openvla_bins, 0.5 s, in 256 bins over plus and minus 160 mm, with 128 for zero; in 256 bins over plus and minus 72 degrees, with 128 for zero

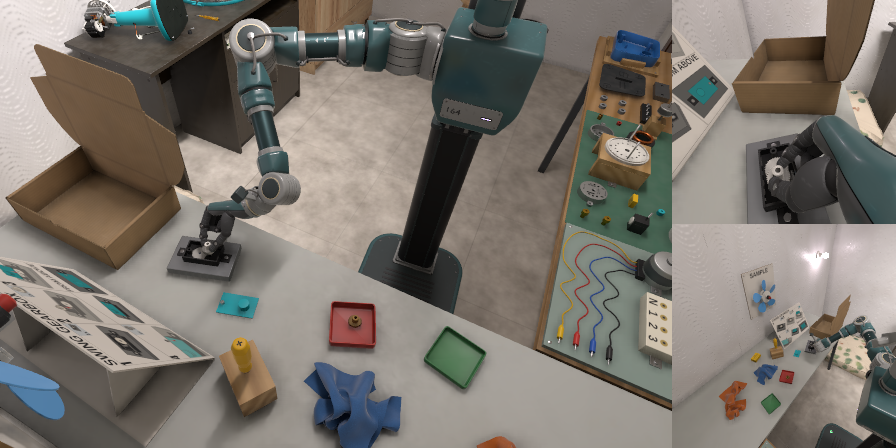R -293 45 988, -42 87 23, -80 -48 36, 4, tips 16 34 124, 16 61 126, 7 45 63, -10 42 56, -22 42 51. Base. Camera 1645, 5 -65 -76

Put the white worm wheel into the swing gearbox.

127 135 136 128 128 128 0 128 128 128 128 128 128 128 128 128 128 128 128 128 128 128 128 128 128
